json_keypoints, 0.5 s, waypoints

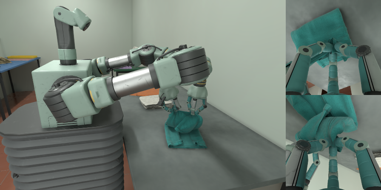R 490 -12 133, 40 14 -91, -28 96 2, 3, tips 0 -11 143, 9 5 143, -8 4 143. L 590 -33 116, 0 7 -100, 98 -21 -2, 4, tips 0 11 144, 8 -5 142, -8 -5 143. Base. Camera 152 -730 473, 23 92 -32, 97 -23 2
{"right": {"points": [442.2, -28.7, 241.6, 493.6, -23.4, 132.6, 487.1, -1.1, 133.1], "thumb": [0.0, -10.8, 143.3], "index": [8.7, 4.6, 143.1], "middle": [-7.5, 3.6, 142.9]}, "left": {"points": [590.5, -41.0, 236.2, 601.9, -35.6, 116.2, 578.2, -30.5, 116.6], "thumb": [0.0, 11.1, 143.9], "index": [8.1, -5.1, 142.4], "middle": [-8.2, -5.3, 142.5]}, "base": [0.0, 0.0, 0.000]}

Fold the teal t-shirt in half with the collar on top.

{"right": {"points": [436.4, -48.5, 220.9, 489.7, -48.9, 112.2, 480.8, -18.3, 112.5], "thumb": [0.0, 6.2, 133.2], "index": [-14.9, -8.4, 125.0], "middle": [15.2, -9.2, 124.8]}, "left": {"points": [584.9, -61.2, 219.6, 599.7, -57.9, 99.6, 570.4, -51.6, 99.9], "thumb": [0.0, -7.6, 132.5], "index": [-13.3, 8.0, 125.8], "middle": [13.5, 7.6, 126.1]}, "base": [0.0, 0.2, 0.001]}
